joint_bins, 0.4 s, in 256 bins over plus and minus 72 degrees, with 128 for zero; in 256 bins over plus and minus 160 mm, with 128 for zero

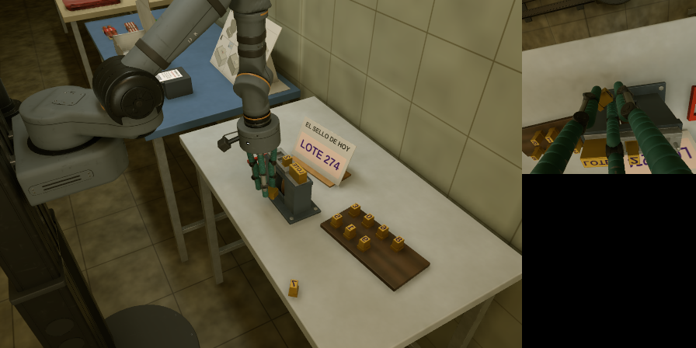R joints 36 -41 46 134 -130 5 100, 465 -85 889, 5 -5 -100, -54 84 -7, 26. Torso joints 867. Base. Camera 100 -821 1601, 34 70 -63, 89 -45 -3

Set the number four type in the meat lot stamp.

94 192 124 130 120 117 125 1 128 128 128 128
